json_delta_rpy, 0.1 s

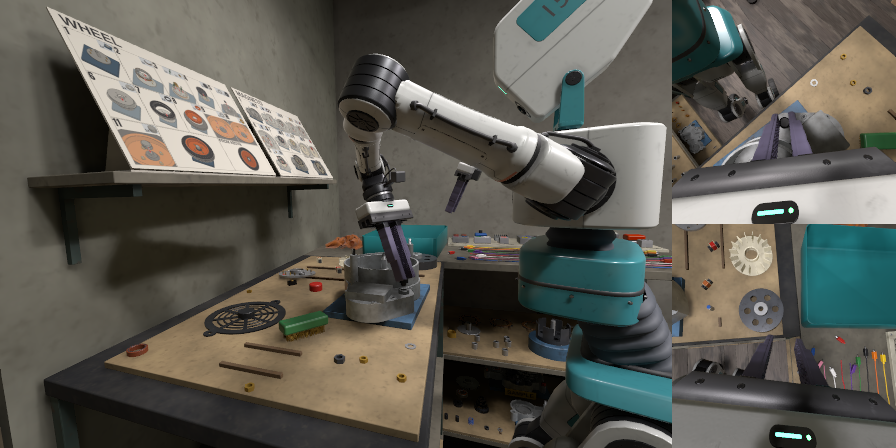R 428 -321 1065, 37 5 -93, 14 -99 1, 40. L 329 215 962, -40 10 -91, 24 97 0, 18. Base. Camera 3 820 1153, 65 -75 -11, -76 -65 -3

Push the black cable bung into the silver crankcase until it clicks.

{"left": {"position": {"x": 0.2, "y": -0.6, "z": -4.4}, "grip": 0.00}}
